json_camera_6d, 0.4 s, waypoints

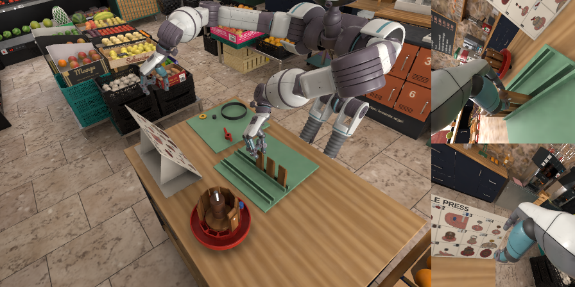R -271 -249 1191, 10 72 68, -97 23 -11, 43, tips 21 14 154, 21 101 155, 8 54 93. L 191 39 1132, 33 90 29, 74 -44 50, 12, tips 22 -35 153, 23 -81 155, 9 -55 92. Base. Camera 1806, -10 -72 -68
{"right": {"position": [-0.271, -0.249, 1.191], "rotation": [0.238, 0.650, -0.722, -0.967, 0.232, -0.110], "gripper": 0.043, "thumb": [0.021, 0.014, 0.154], "index": [0.021, 0.101, 0.155], "middle": [0.008, 0.054, 0.093]}, "left": {"position": [0.191, 0.039, 1.132], "rotation": [-0.577, -0.046, 0.815, 0.745, -0.439, 0.503], "gripper": 0.012, "thumb": [0.022, -0.035, 0.153], "index": [0.023, -0.081, 0.155], "middle": [0.009, -0.055, 0.092]}, "base": [0.000, 0.000, 0.000]}

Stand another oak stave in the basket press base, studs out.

{"right": {"position": [-0.271, -0.250, 1.191], "rotation": [0.238, 0.649, -0.723, -0.966, 0.232, -0.110], "gripper": 0.043, "thumb": [0.021, 0.014, 0.154], "index": [0.022, 0.101, 0.155], "middle": [0.008, 0.054, 0.093]}, "left": {"position": [0.191, 0.044, 1.137], "rotation": [-0.578, -0.048, 0.815, 0.746, -0.436, 0.504], "gripper": 0.012, "thumb": [0.022, -0.035, 0.153], "index": [0.023, -0.080, 0.155], "middle": [0.009, -0.055, 0.092]}, "base": [0.000, 0.000, 0.000]}
